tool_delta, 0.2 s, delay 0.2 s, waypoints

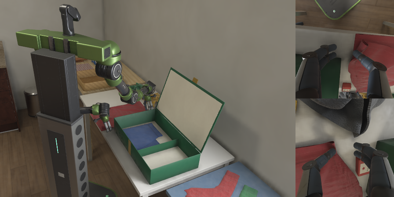R 56 1145 1940, 11 97 -20, 46 -23 -86, 44, tips 0 -31 145, 12 30 147, -12 30 147. L -258 1151 1645, 17 98 9, -47 0 88, 40, tips 0 29 145, 12 -28 146, -12 -28 147. Base. Camera 1185, 2 47 88, 100 -5 0

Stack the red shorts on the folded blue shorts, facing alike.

R500508500498500500501t500500500i500501500m500501500 L499495498500499500501t500500500i500500500m500500500 B500501500
